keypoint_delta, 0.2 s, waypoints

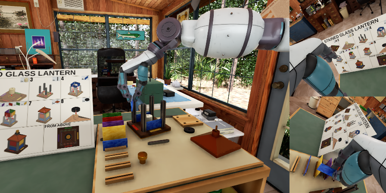R -46 140 527, -7 100 0, -100 -7 2, 0, tips 22 49 153, 34 66 155, 9 68 154. L -364 -37 260, 0 100 0, 57 0 -82, 119, tips 22 14 152, 30 -130 154, 6 -130 154. Base. Camera 311, 0 26 97, 100 0 0

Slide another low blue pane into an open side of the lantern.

R504492519499500499500500493t502516494i498491496m499493496 L500500500 B500500500
